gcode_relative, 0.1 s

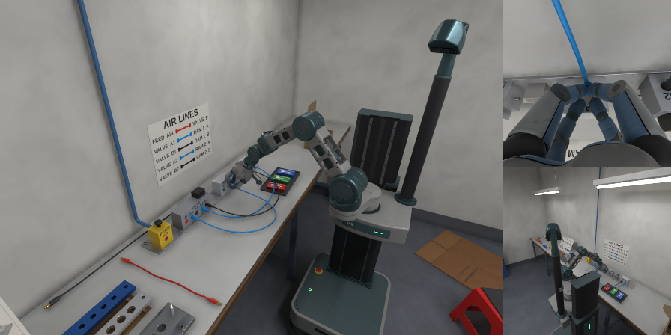R 161 -599 87, -3 -55 -83, 67 -63 39, 10, tips 0 -11 161, 15 0 160, 0 18 158, -17 0 158. Base. Camera 1150 93 822, -76 -45 -47, -51 86 -1

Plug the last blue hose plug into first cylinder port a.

G91 G1 X1.6 Y-3.6 Z-5.5 A0.2 B-0.1 C-0.6 S0.0
